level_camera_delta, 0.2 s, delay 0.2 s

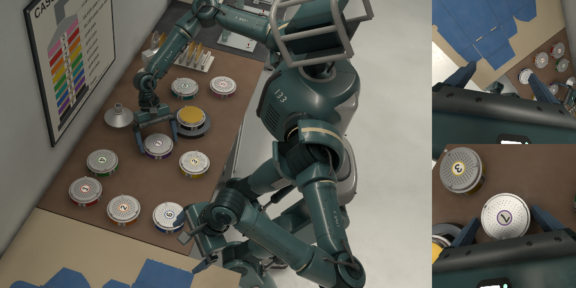R -72 1356 1198, 24 86 -44, -88 0 -48, 110. L 32 1127 679, -36 93 9, -42 -25 87, 110. Base. Camera 2141, 6 74 66, 100 -9 0

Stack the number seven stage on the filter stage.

R499505500500500501500 L500500500
